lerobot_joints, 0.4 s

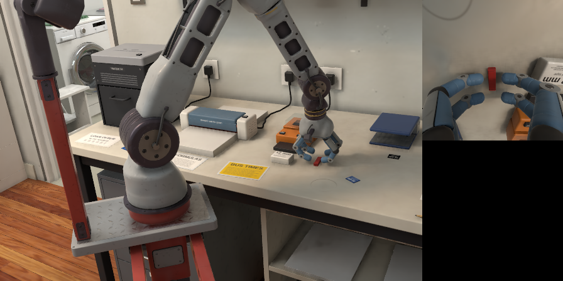R joints 81 29 121 19 23 -149, 426 -486 14, 15 -12 -98, 62 78 0, 27, tips 18 -21 131, 18 22 131, -18 22 130, -18 -22 131. Torso joints 283. Base. Camera -735 26 633, 91 -15 -39, -20 -97 -9
{"j1.pos": 80.8, "j2.pos": 28.8, "j3.pos": 121.1, "j4.pos": 18.8, "j5.pos": 23.1, "j6.pos": -149.0, "grip.pos": 22, "thumb_x.pos": 18.3, "thumb_y.pos": -21.4, "thumb_z.pos": 130.9, "index_x.pos": 18.4, "index_y.pos": 21.8, "index_z.pos": 130.8, "middle_x.pos": -18.4, "middle_y.pos": 21.8, "middle_z.pos": 130.4, "ring_x.pos": -18.4, "ring_y.pos": -22.0, "ring_z.pos": 130.6, "t1.pos": 282.6, "forward.pos": 0.0, "left.pos": 0.0, "turn_left.pos": 0.0}

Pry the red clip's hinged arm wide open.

{"j1.pos": 81.3, "j2.pos": 28.8, "j3.pos": 121.8, "j4.pos": 22.0, "j5.pos": 21.8, "j6.pos": -152.6, "grip.pos": 21, "thumb_x.pos": 18.3, "thumb_y.pos": -22.0, "thumb_z.pos": 131.3, "index_x.pos": 18.4, "index_y.pos": 20.9, "index_z.pos": 130.8, "middle_x.pos": -18.4, "middle_y.pos": 21.5, "middle_z.pos": 130.5, "ring_x.pos": -18.4, "ring_y.pos": -21.8, "ring_z.pos": 130.6, "t1.pos": 282.6, "forward.pos": 0.1, "left.pos": 0.1, "turn_left.pos": 0.0}
